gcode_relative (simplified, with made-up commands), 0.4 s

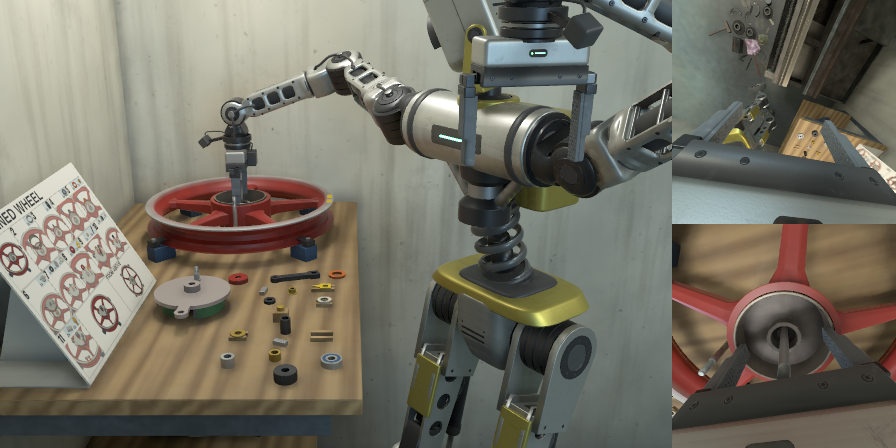R 171 -699 103, 0 0 -100, -57 -82 0, 103. L 340 350 433, 0 0 -100, 89 -46 0, 110. Base. Camera 939 884 616, -52 -79 -32, -83 56 -1

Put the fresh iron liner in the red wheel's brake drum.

T1 G91 G1 X-0.2 Y0.0 Z-7.1 A0.0 B0.0 C0.0 S110.0
